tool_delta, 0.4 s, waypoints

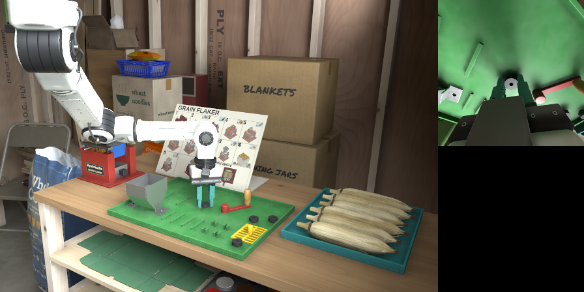R -37 520 1170, 0 100 0, 97 0 23, 28. Base. Camera 544, 0 27 96, 100 -2 0

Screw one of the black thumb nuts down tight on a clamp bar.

R501500484500500500472 B500500500
